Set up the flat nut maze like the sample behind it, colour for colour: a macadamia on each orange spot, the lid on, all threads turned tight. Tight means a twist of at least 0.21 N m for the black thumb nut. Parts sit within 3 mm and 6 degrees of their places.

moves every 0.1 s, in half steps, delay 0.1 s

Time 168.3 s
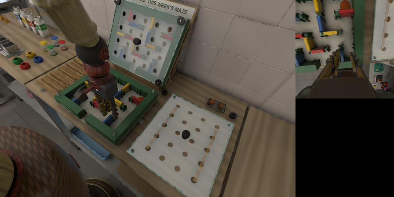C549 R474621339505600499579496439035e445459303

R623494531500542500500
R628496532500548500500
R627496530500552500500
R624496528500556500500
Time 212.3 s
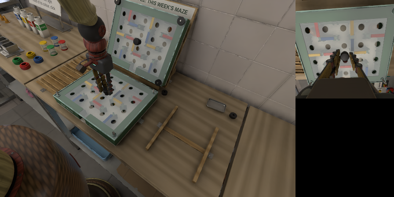C549 R461621371501600502582500443037e441463319

hold
hold
R501484497
R501464496
R494452508
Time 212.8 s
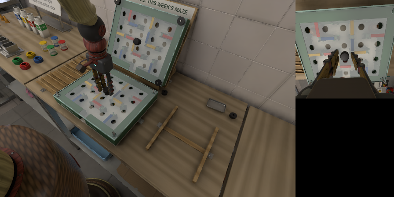C549 R461620371501600502582500443044e441463318

R484456527500498500500
R467466558500494500500
R452480587500492500500
R442488607502490499500
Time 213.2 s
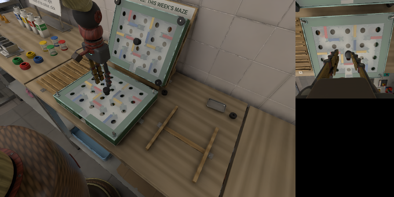C549 R458612377501600502583500445044e437460317

R440494612504486499500
R440496614504484499500
R440496612504484501500
R445496617504484501500
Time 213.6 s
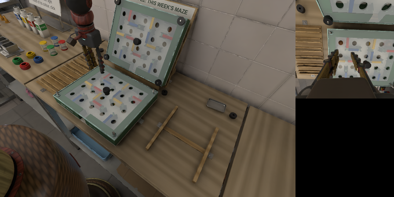C549 R445611401502600503588499453044e431465329

R453496620504482501500
R463498625506482500500
R474498626506482500500
R483498627506482500500
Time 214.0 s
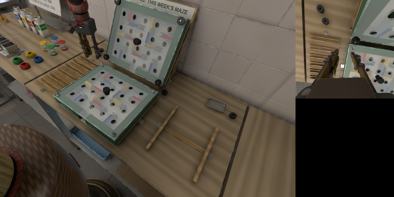C549 R435611427502600505593500464044e426475343

R492496628506482500500
R497500626506484500500
R498506621506486498500
R498522609506486498500
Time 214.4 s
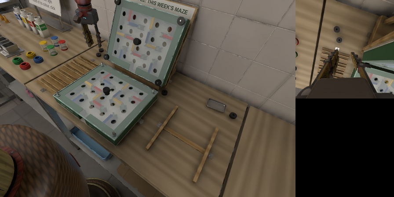C549 R432611455502600507597500476044e425491358

R498540592504488501500
R501558563504490501500
R503570539506492500500
R502562518
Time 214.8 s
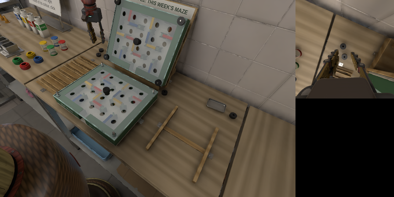C549 R431619475501600508599500484044e425515370

R503546503
R503524497
R502510495
hold
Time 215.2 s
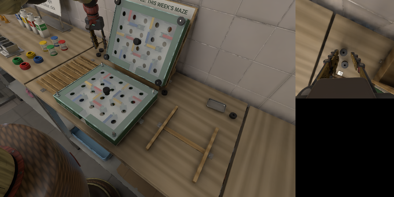C549 R431630478501600510599500486044e425524372

R501496496500498500500
hold
R501496496
hold
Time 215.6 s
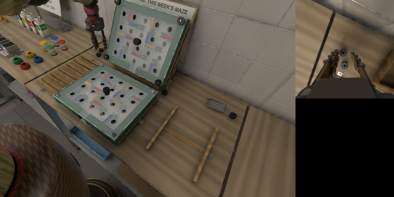C549 R431631478501600510599500487044e425525372

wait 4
R500494494
hold
R500492494
R500494494
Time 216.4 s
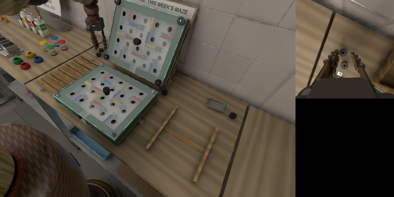C549 R431631478501599510599500487044e425525372

hold
R499496496
R496498499
R495502504
